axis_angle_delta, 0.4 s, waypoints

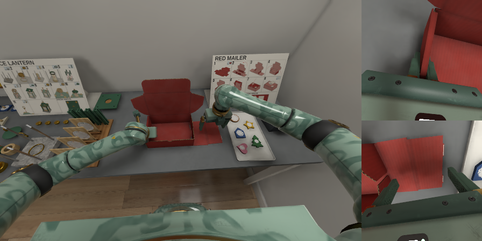R 491 -182 58, 0 5 -100, 9 -99 -5, 110. L 496 145 27, 55 0 -83, 0 -100 0, 9. Base. Head -3 53. Camera 156 -4 571, 60 -3 -80, -5 -100 0

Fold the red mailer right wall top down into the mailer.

right position: 0.2 -0.3 -4.6; rotation: 0.14 0.03 -0.99 5.5
left position: 0.2 0.2 -0.4; rotation: 0.14 -0.98 -0.14 1.7; gripper: 0.0
base: 0.0 0.0 0.0
